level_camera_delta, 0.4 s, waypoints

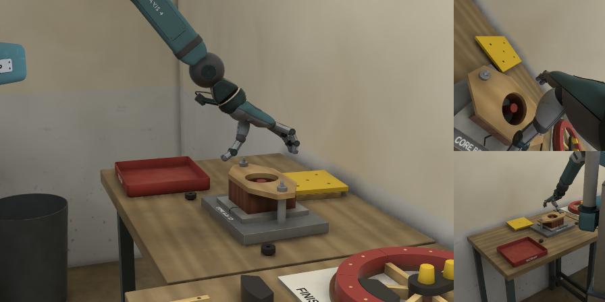R 73 368 1383, 8 99 -15, 93 -2 35, 96, tips 15 -36 106, 21 129 107, 4 129 108. Base. Camera 1361, 0 24 97, 100 0 0

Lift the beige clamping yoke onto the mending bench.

R500512500500500500500t500511509i500492507m500492507 B500500500
